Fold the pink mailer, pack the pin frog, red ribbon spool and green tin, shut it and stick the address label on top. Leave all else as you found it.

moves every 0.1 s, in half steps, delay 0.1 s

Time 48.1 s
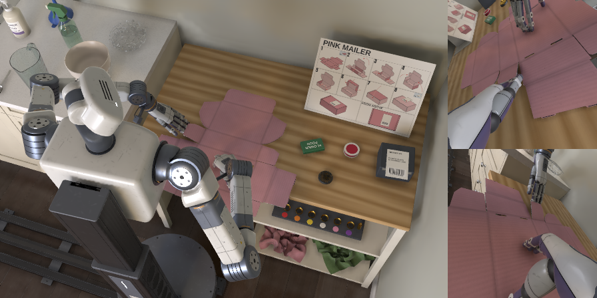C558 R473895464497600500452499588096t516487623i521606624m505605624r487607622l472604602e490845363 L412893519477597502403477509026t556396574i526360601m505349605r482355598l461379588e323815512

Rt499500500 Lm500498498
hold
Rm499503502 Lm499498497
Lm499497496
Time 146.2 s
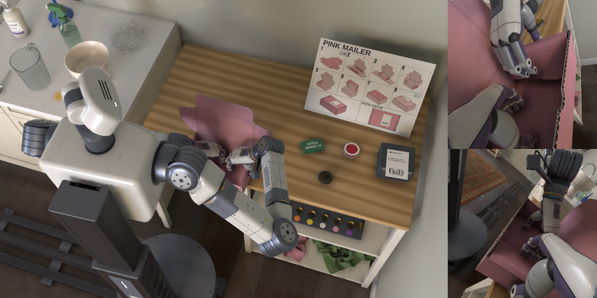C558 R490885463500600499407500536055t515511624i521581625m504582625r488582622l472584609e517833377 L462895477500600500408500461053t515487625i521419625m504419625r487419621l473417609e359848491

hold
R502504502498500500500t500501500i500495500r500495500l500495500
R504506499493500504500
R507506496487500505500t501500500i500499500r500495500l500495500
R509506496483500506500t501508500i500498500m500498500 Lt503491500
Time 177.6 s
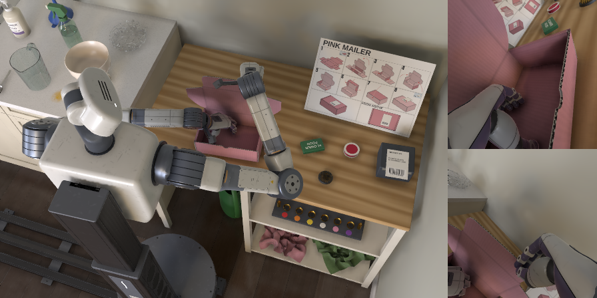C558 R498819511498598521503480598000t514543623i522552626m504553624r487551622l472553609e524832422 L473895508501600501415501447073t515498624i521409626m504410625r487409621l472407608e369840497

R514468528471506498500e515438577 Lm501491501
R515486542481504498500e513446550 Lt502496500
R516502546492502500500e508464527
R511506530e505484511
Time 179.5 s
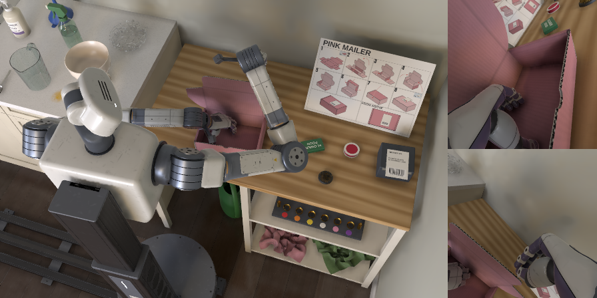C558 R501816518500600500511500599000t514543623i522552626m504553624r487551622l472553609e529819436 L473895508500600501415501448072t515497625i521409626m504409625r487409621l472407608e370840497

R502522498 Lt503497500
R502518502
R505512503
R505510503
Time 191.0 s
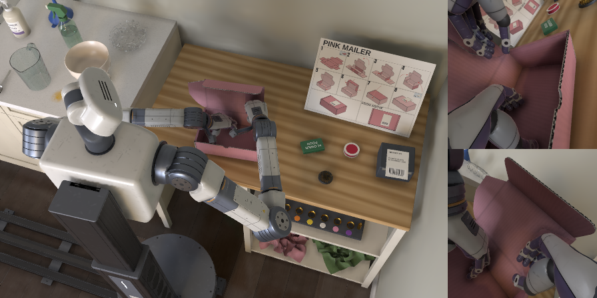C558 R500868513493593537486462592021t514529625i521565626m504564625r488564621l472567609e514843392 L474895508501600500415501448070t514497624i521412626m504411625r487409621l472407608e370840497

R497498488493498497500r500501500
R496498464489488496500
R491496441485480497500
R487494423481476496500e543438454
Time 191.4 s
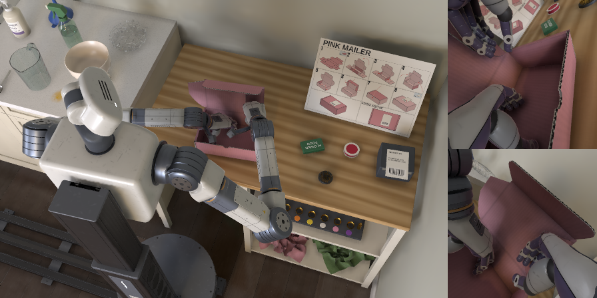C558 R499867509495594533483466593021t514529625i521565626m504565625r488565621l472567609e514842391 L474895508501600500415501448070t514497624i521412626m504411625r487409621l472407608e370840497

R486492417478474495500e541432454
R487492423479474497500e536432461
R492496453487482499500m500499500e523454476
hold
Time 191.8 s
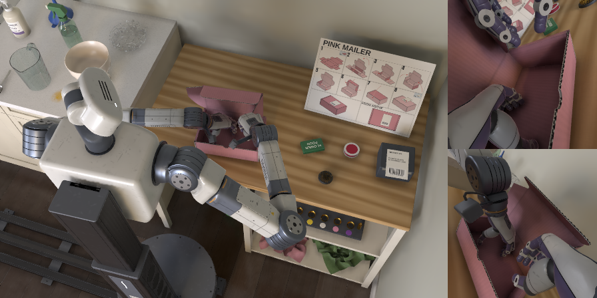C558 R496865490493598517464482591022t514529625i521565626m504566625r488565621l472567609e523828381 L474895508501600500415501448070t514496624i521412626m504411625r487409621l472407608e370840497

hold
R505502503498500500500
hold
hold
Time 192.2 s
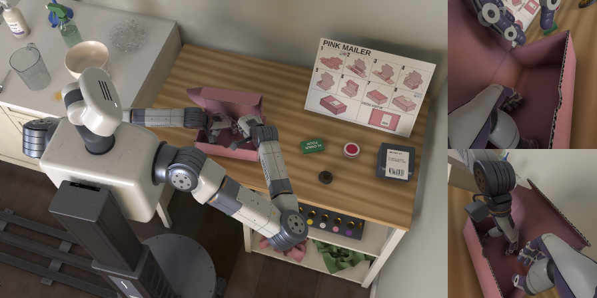C558 R495865489493598516463482591021t514529625i521565626m504565625r488565621l472567609e524826380 L474895508501600500415501448070t514496624i521412626m504411625r487409621l472407608e370840497

R503504503
Rt501495500i500505500m500505500r500505500l500506500 L494520501t501494500i500501500r500507500l500507501
R503504505t501485500i500515500m500514500r500511500l500515500 L489486498500506500500t501483500i500507500m500503500
R505506505m500514500r500512500l500514500 L483446498503512497500t502471497i500514500m500507500
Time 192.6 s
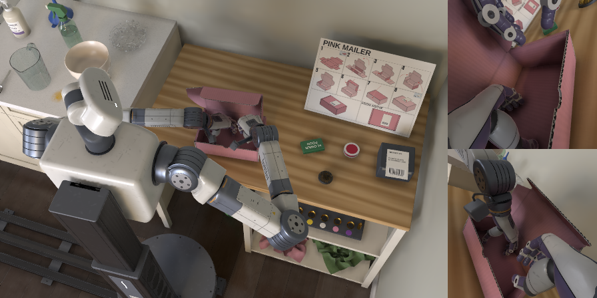C558 R495865489493598516463482591027t515526625i521568626m504568625r488568621l472571610e524826380 L473895508500600500415500448069t515494624i521411625m504410625r487413621l472412609e370840497

R503506503r500510500 L485412497505516493500t503464492i500520498m500512499r500504500l500503500e467470536
R498504502 L481408496503516493500t502469491i500519497m500515499r500508500l500507500e467464538
R497504503498498498500r500503500 L479432497503514493500t499507503i500505500m500507501r500510500l500511500
R499504504 L488470501t498514506i500500501m500510501r500512500l500513500
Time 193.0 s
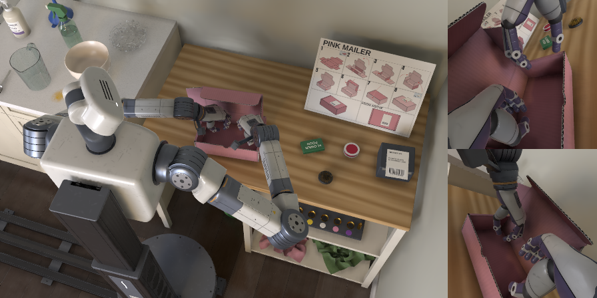C558 R496867490493598516463483591051t515514625i521580626m504580625r487580621l472582610e524826381 L469877507505600503409506458010t517455617i521434623m504425624r488421621l472419609e363835503

L496496501500504500500t498514506i500500502m500510501r500512500l500511500
L502502500m500505500r500505500l500506500
R500502498 Lt500501500i500501500m500501500r500504500l500503500
Lt501486496i500507498m500503499
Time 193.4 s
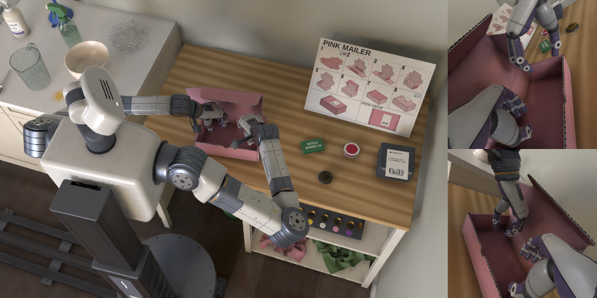C558 R496867491493599515462484591051t515514625i521580626m504580625r487581621l472582609e524826382 L469876507506600503408507461023t515471625i521434626m504433625r487433621l472432609e360834505

Lt500497500i500502500m500501500
L500500500t501491498i500505499m500503499
R498502502 L490486502500504498500t499507502i500497501m500501501
R495502505498498498500 L478468501501510494500
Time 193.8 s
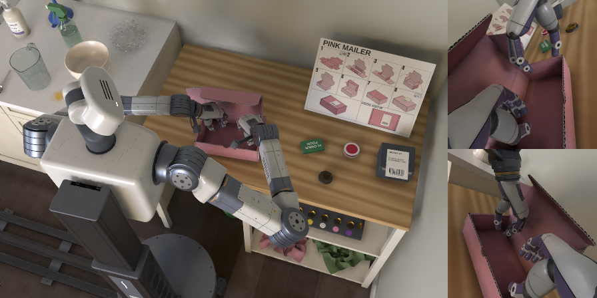C558 R496867491493599515462484591051t515514625i521580626m504580625r487581621l472582610e524826382 L468876507506600503408507461012t516463623i521439625m504435625r488434621l472432609e360834505

R489504513495494497500 L458462505502518489500i500497501
R482508520492490493500 L439466510503524487500t500503500
R477514526490488494500 L424476517503528487500
R473518526488486494500 L414486519501530485500
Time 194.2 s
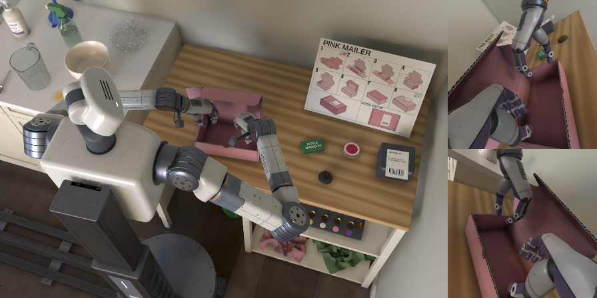C558 R493869494496599510457489589051t515514625i521580626m504580625r487581621l472582610e525828387 L458868508515599504404515475020t515471624i521435626m504436626r488434621l472432609e348831508

R473524526488488494500 L415494523501524485500
R473532526488490494500 L418498527503514485500e399466496
R475544524491492496500 L425500533503502487500e411474487
R474554522495494497500 L434504543503490487500
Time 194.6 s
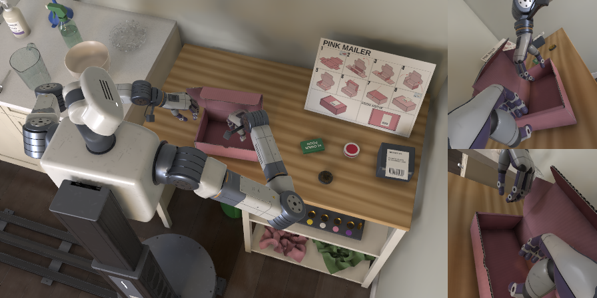C558 R487875499499600501449498586051t515514625i521580626m504580625r487581621l472582609e524833399 L441866514526597503404526489021t515471624i521435626m504436626r488435621l472432609e325824509

R476562520 L443508546501480487500
R477568517 L447510549501474487500
R483562514500500500500 L460508540502476489500
R488554511 L472506529501482494500
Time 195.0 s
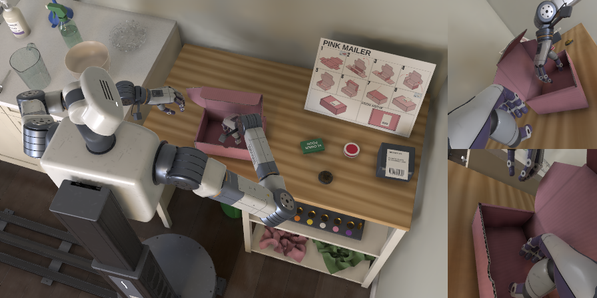C558 R483886503500600500447500585051t515514625i521580626m504580625r487581621l472582609e518841404 L430867522533594508409534478021t515471624i521435626m504436626r488435621l472432609e311824502

R495544505 L485502516502490498500
R498536502 L495502507
R500522500 L500502502500498500500
R502524498t499501500
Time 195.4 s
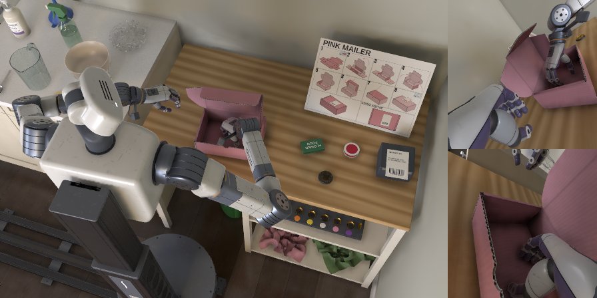C558 R481895504500600500447500585052t515512625i522579625m504580625r487581621l472582609e515844406 L426868526535593512412537470021t515471624i521435626m504436626r488435621l472432609e307826498

Ri499502500
L503502503
Rt499502500i499503500m499502500
Rt499503500
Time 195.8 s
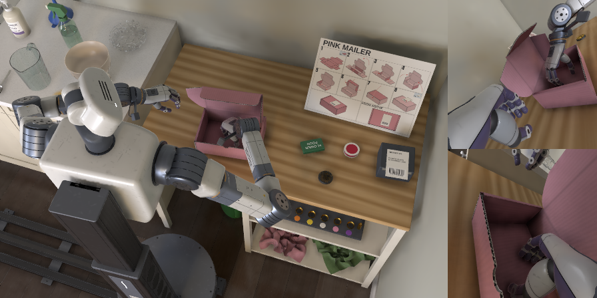C558 R481895505500600500447500585052t515512624i521578625m504579625r487581621l472582609e515844406 L426868526535593512412537470021t515471624i521435626m504436626r488435621l472432609e307827498

Ri499504500
L506502507
Rt500503500
Rm500502501
Ri500504501
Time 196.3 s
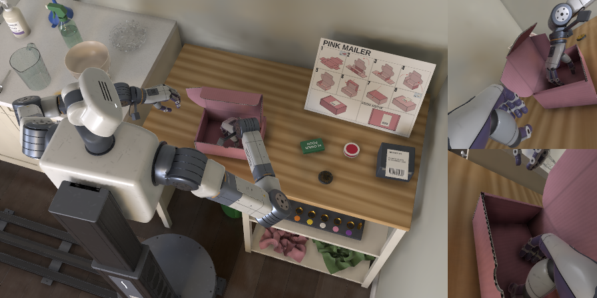C558 R481895504500600500447500585052t515512624i521579625m503580625r487581621l472582609e515844406 L426868527535593512412537470021t515471624i521435626m504436626r488435621l472432609e308827498

Rt500504500m501502501
L505504515
Ri499505500 L516504554500504500500
R502524498498500498500 L530504581498510500500
Rm500501501 L539502575498518500500
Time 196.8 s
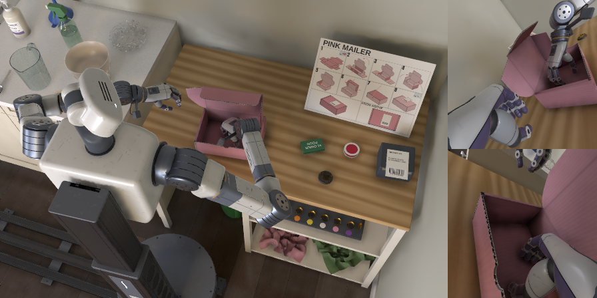C558 R481895504500600501447499585052t515513624i521579625m504581625r487581621l472582609e515844406 L427868528535593512412537470021t515471624i521435626m504436626r488435621l472432609e310825501

L541502548500522500500e552450550
Ri500505501 L539500518500526500500e546476531
Rt499504500 L532502489500530500500e532498513
L517504467500526500500e513508501
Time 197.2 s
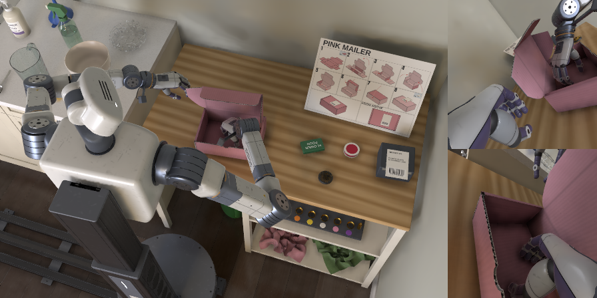C558 R481895504500600501447500585052t515513624i521580625m504581625r487581621l472582609e515844406 L436868541537593506408537485021t515471624i521435626m504436626r488435621l472432609e320815511

Rt499505500 L506504456500520500500e497510495
L499506449500512500500e488502494
Rt499505501 L502508446
L510508444498494500500
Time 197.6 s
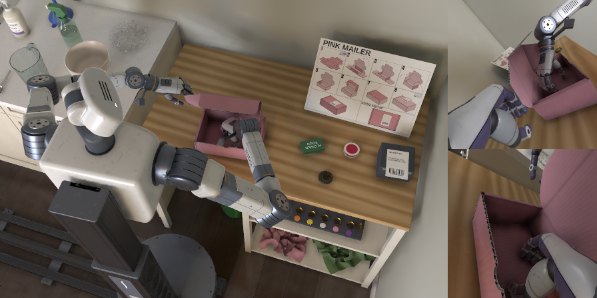C558 R481895504500600501447499585052t515513624i521580626m504581625r487581621l472582609e515844406 L438868533537593501407537499020t515471624i521436626m504436626r488435621l472432609e321816511

L520506444498488500500i501499500
R502524498t499505500 L530502450498482500500
L537500457498478500500
L544500466500472498500
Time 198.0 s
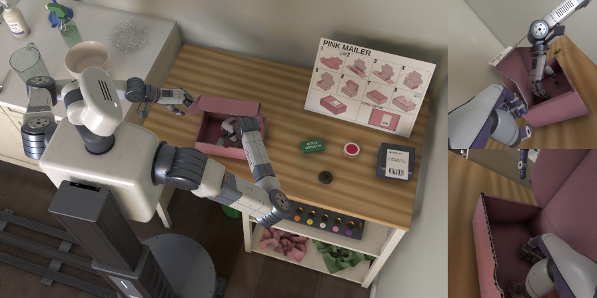C558 R481895504501600500447500585052t515513625i521580626m504580625r487581621l472582609e515844406 L440870521537593504407537492020t515471624i520437625m504436626r488435621l472432609e320819510

Rt499505499 L548500475502466498500i501497500
L548498485500462500500e552586447
L546496494500460500500e561572452
Ri501505500 L546496502500460500500m500497499
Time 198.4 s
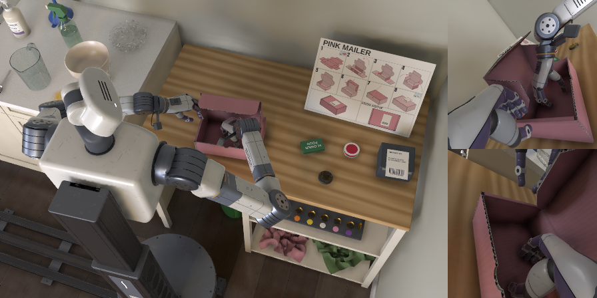C558 R481895504501600501447500585052t515513625i521580626m504581625r487581621l472582609e515844406 L448869515536593510411537474020t515471624i521435625m504437626r488435621l472432609e328838499

L544496506500460500500i500501500
Rm499500501 L543498511500460502500m500497500
Ri501504500 L542500515500460502500m501497501
L542500521500462502500
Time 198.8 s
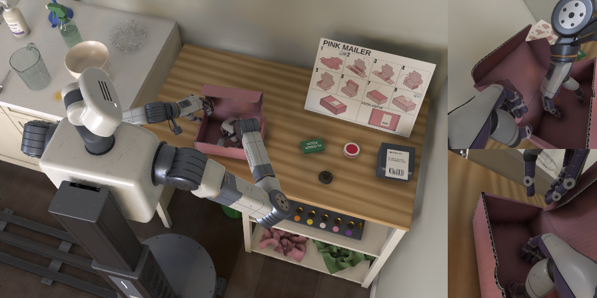C558 R481895504500600501447499585052t515513624i521581625m504581625r487581621l472582609e515844406 L457868515531593521425537446020t515471624i521435625m504436624r488435621l472432609e342850489

Rt499505500 L541502526500462502500
Ri500501500 L539502528500464502500
L532504526500470500500
L522504518500480500500
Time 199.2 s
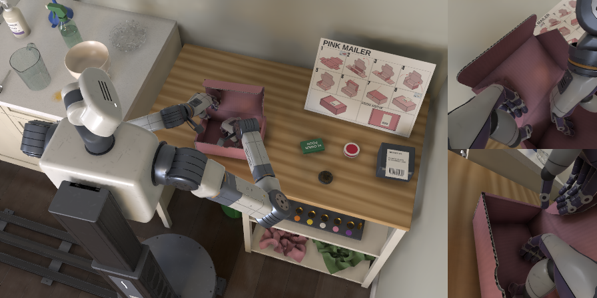C558 R481895504501600501447499585053t515513624i521583625m504581625r487581621l472582609e515844406 L465868520524593529442537428021t515471624i521435625m505435625r488435621l472432609e358854482

Rt499506500i500499500 L512504510500490502500
Rm500500501 L502500489497500505500m499498501e503498505
L493498469493510508500
Ri500499500 L486496446488518511500
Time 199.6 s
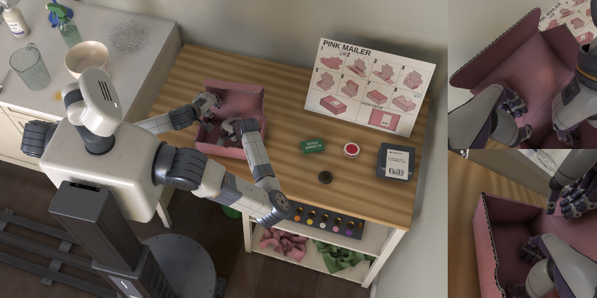C558 R481895504501600501447500585053t515513624i521582625m504580625r487581621l472582609e515844406 L467867520520593530448536423021t515471624i521435625m504435625r488435621l472432609e364854481

Ri500498500 L482496428485524514500
Ri499498500m500501500 L480492420483528514500
Rt500507500 L482492420483526514500e489498505
Ri499497500 L488496445488518511500m500501500e495496505
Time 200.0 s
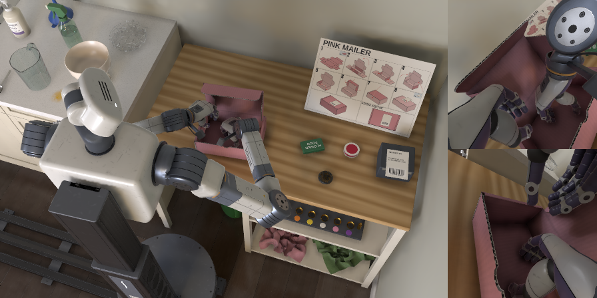C558 R481895504501600501447500585053t515513624i521582625m504580625r487581621l472582609e515844406 L463866505516597518433524429021t515471624i521435625m504434626r487435621l472432609e361855481

L496500480
Ri499496500
hold
Ri499495500m501500501
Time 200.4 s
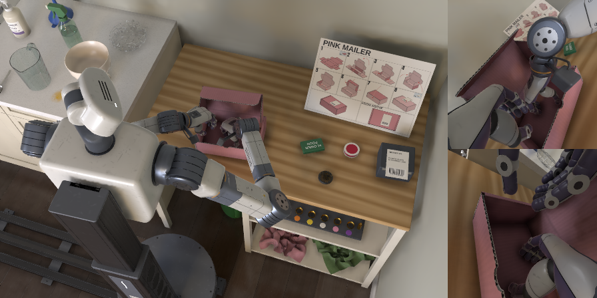C558 R481895504500600500447500585053t515513624i521582625m504580625r487581621l472582609e515844406 L461865497513598512427518434021t515471624i521435625m504435626r487435621l472432609e360854481

hold
Rt500507499i499494500
Rt500508499
Le498494511
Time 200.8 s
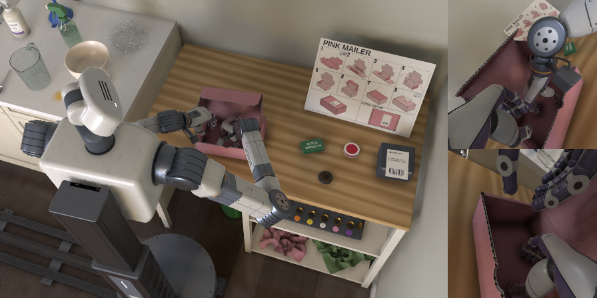C558 R481895505500600501447500585053t515512624i521581625m504580625r487581621l472582609e515844406 L461865498513598512427518434021t515471624i521435625m504435626r487435621l472432609e360854481

Rm500501501 Le495476540
Ri500495500 Le492458563
L503502503e493448569
Ri500495500 L503502503498502500500e494444567
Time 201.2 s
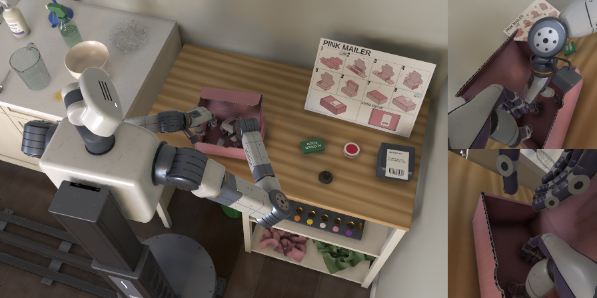C558 R481895505500600501447499585052t515513624i521581625m504580625r487581621l472582609e515844406 L461865497513598513427518434021t515471624i521435625m504435626r487435621l472432609e359850489

Rt500507500 Le498442564
Rm500502501 L502502502498500500500e503438559
L502502502e506434554
Le509430551
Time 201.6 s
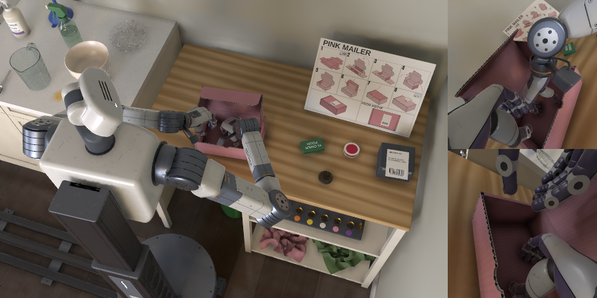C558 R481895505500600501447499585051t515514624i521580625m504580625r487581621l472582609e515844406 L461865497513598512427518434021t515471624i521435625m504435626r487435621l472432609e358837502

Rt500506500 Le508444537
hold
Ri500495500
Rm499503501
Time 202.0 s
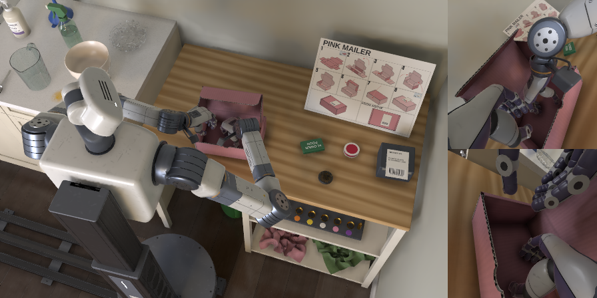C558 R481895505500600501447499585051t515514624i521580625m504580625r487581621l472582609e515844406 L461865497513598512427518434021t515471624i521435625m504435626r487435621l472432609e360826510

hold
R503502503500500500500t500505500m499503500
hold
Rt500501500
Rt500497500i500502500m500499500
Ri500503500 L500500500
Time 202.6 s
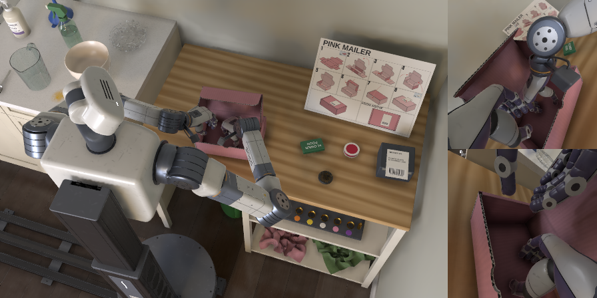C558 R481895505500600501447500585046t515518624i521576625m503582625r487581621l472582609e515844406 L461865498513599511427517434021t515471624i521435625m504435626r487435621l472432609e360826510

R500500500t500496500i500504500m501498500
Rt500496500
Ri500502500
hold
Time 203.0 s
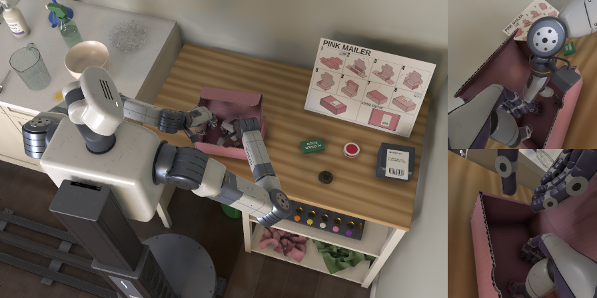C558 R481895505500600501447500585051t515514624i521580625m504581625r487581621l472582609e515844406 L461865498513599511427517434021t515471624i521435625m504435626r487435621l472432609e360826510

Rt500492500i500508500m500507500r500508500l500508499 L502502498498496502500
Rt500481500i500516500m500518500r500519500l500515496 L507504492491484506500
Rt500483500i500515500m500517500 L514508489486474509500
Ri500510500 L517508486484472512500
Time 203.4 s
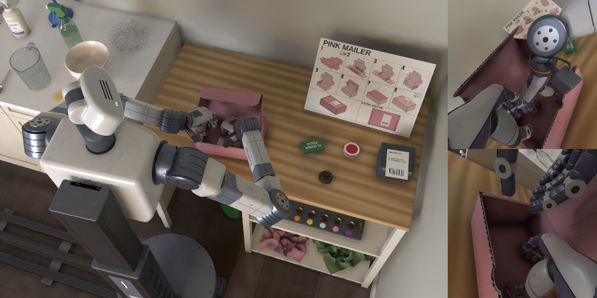C558 R481894505500600501447500585068t515505625i521589626m504589626r487590622l472591608e515844406 L461866497510599509430514430021t515471624i521435625m504435626r487435621l472432609e362827509

L515508484484470512500
Ri500502500 L513506485484470512500e551504480
R500498498 L509506486484472512500e545490490
R499492496498502500500 L500502492488476509500e531482499
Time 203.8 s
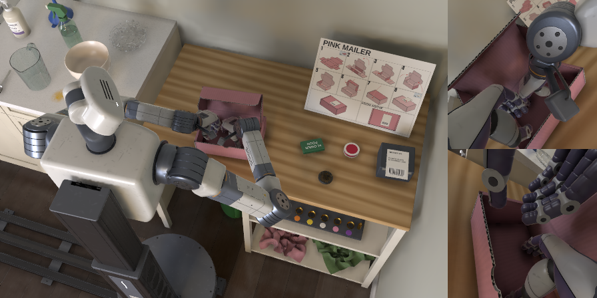C558 R481895505500600501447500585089t515494624i521599626m504599625r487600621l472597606e515844406 L464867493501600498447499415021t515471624i521435625m504435626r487435621l472432609e373830504

R499478494498508500500 L485500495491482506500e509490504
R499454496498520500500 L462494502498490502500
R498434498498530500500 L441486509504498499500
R498424498498534498500 L421480515507504496500
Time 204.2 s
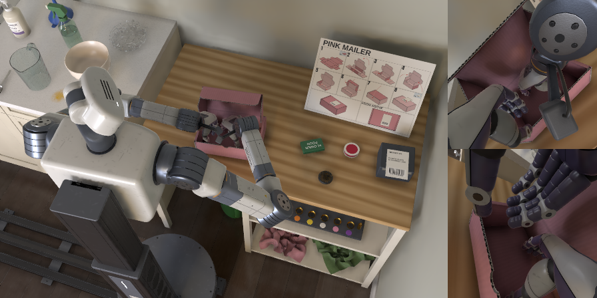C558 R481889504500600500454500589089t515494624i521599626m504599625r487600621l472597606e515844405 L461867492497600492459491409021t515471624i521435625m504435626r487435621l472432609e375828505

R499426494498536498500 L408478520511510495500
R504438483496536499500 L403478524515514493500e394480530
R511454467492534500500 L400476522515514493500e385472526
R519472449489534498500 L398476521515514493500e379470517
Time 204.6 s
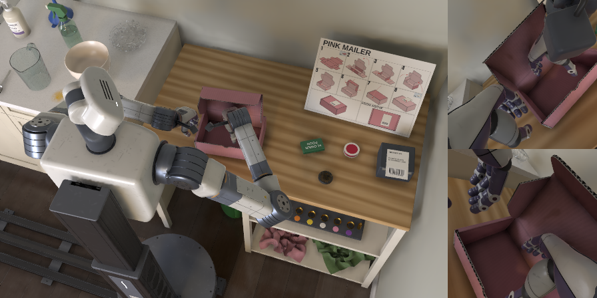C558 R481874502500600498478502598089t515494624i521599626m504599625r487600621l472597606e515844405 L442863497501600500453501412021t515471624i521435625m504435626r487435621l472432609e355826511

R529484436487532499500 L412478518513514495500
R541490436487526499500 L449488509
R555494443489520498500
R574498453492516500500e518462445
